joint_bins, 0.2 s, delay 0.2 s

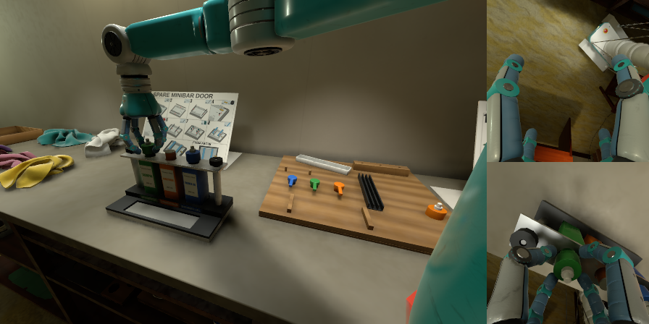R joints 83 29 -74 38 90 -86 -164, 625 -226 960, 0 0 -100, -99 -17 0, 41, tips 0 -27 123, 27 0 123, 0 27 123, -27 0 123. L joints 88 78 -45 115 -61 113 -25, 347 300 1219, 0 0 -100, 0 -100 0, 126, tips 0 73 123, 73 0 123, 0 -73 123, -73 0 123. Torso joints 482. Base. Head -46 23. Camera 141 -66 1111, 64 -66 -39, -72 -70 0

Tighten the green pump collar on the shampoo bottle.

128 127 128 126 128 128 128 70 128 132 128 124 128 128 128 125 128 132 128 128 128 128 128 128 128 128 128 255 128 128 128 128 128 128 128 128 128 128 128 128 128 128 128 128 128 128
